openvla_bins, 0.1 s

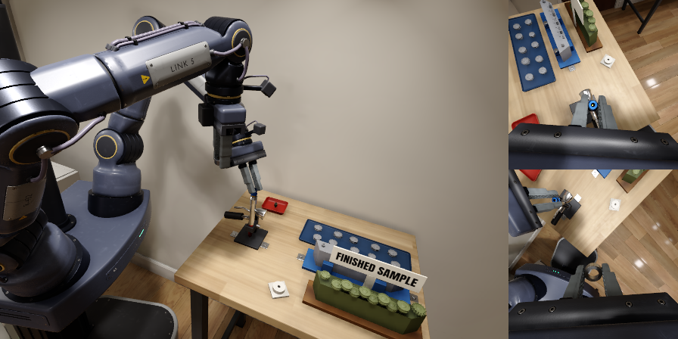R -67 -23 578, -9 87 48, 42 47 -78, 27. L 2 50 772, 30 95 2, -77 25 -59, 15. Base. Camera 606, 9 -87 -48

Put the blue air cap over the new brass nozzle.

128 128 128 128 128 128 0 128 128 128 128 128 128 0 128 128 128
